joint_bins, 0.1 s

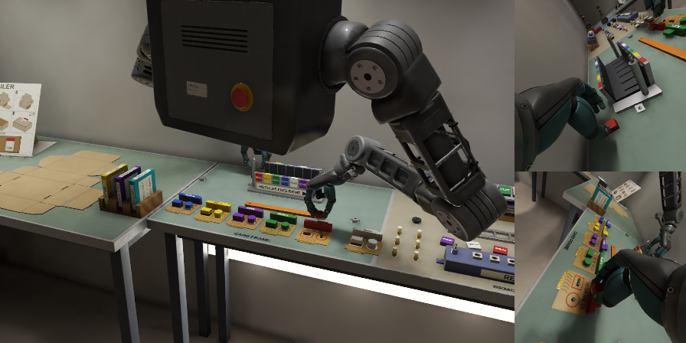R joints 21 32 -59 109 56 -62 -39, 330 3 61, 0 0 -100, -6 100 0, 16, tips 16 32 124, 23 62 126, 6 63 125, -10 43 56. L joints 55 57 -87 63 138 -47 -93, 539 382 49, 4 -9 -100, -40 91 -10, 33, tips 15 -23 124, 24 -71 126, 6 -70 125, -10 -40 66. Torso joints 441. Base. Camera -686 -541 650, 74 55 -38, 60 -80 0

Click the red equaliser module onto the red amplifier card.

118 134 130 135 115 135 142 3 128 128 128 128 128 128 128 128 128 128 128 128 128 128 128 128 128 128 128 88 128 128 128 128 128 128 128 128 128 128 128 128 128 128 128 128
